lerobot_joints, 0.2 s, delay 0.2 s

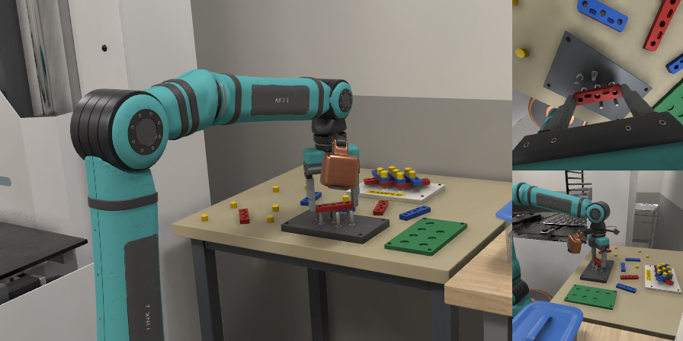R joints -8 -1 101 0 80 132, 640 87 58, 0 0 -100, 84 -55 0, 82. Camera -495 -1001 549, 63 74 -25, 74 -66 -8
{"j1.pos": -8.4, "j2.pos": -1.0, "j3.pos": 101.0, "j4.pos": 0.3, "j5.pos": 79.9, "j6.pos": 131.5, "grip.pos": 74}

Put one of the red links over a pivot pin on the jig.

{"j1.pos": -8.5, "j2.pos": -0.9, "j3.pos": 101.9, "j4.pos": 0.3, "j5.pos": 78.9, "j6.pos": 131.5, "grip.pos": 65}
